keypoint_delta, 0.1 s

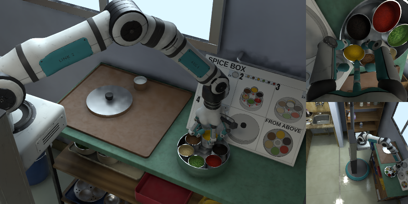R 204 1034 1021, 0 100 0, -98 0 19, 50, tips 0 -41 147, 29 -9 147, 16 22 108, -18 25 148, -26 -8 108. Base. Camera 1101, 0 65 76, 100 0 0

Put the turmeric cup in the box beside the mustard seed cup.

R500514501485501502514500497t500507498i492503497m500500500r508488494l500500500 B500500500
